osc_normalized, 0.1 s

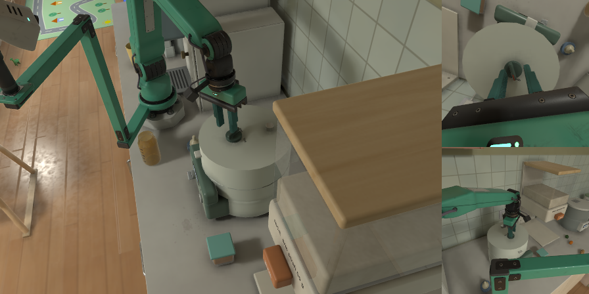R 332 -293 266, 6 -5 -100, -88 46 -8, 34. Camera 521 -970 909, -21 66 -72, 97 23 -6

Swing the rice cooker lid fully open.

[-0.067, -0.020, -0.002, -0.051, -0.052, -0.073, 0.39]
